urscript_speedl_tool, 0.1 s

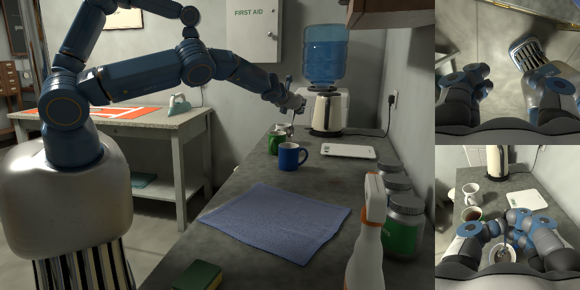R 289 228 1220, 56 44 70, 78 -1 -62, 0, tips 0 -10 108, 15 8 112, -15 7 112. L -91 118 1214, 0 100 0, -8 0 -100, 47, tips 0 36 116, 15 -34 117, -15 -34 117. Camera 470, -1 29 96, 100 3 0

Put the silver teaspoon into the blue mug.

speedl(in_tool([-0.023, 0.009, 0.006, 0.00, 0.00, 0.00]), a=5) # right
rq_move(255) # right
set_thumb([0.000, 0.000, 0.000]) # right
set_index([0.000, 0.000, 0.000]) # right
set_middle([0.000, 0.000, 0.000]) # right
speedl(in_tool([0.000, 0.000, 0.000, 0.00, 0.00, 0.00]), a=5) # left
rq_move(150) # left
set_thumb([0.000, 0.000, 0.000]) # left
set_index([0.000, 0.000, 0.000]) # left
set_middle([0.000, 0.000, 0.000]) # left
